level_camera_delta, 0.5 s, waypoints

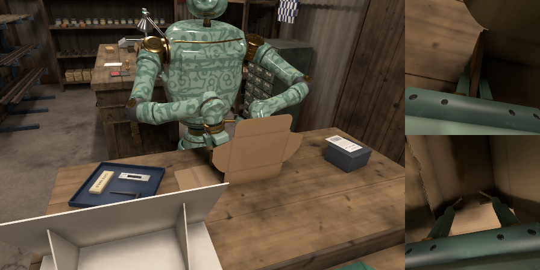R 79 506 748, 23 97 2, 33 -5 -94, 73. L 275 554 799, 19 77 -61, -95 -1 -31, 11. Base. Camera 583, 1 48 88, 100 -2 0

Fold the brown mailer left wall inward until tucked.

R500511500501499501501 L501515499499500499496 B500500500
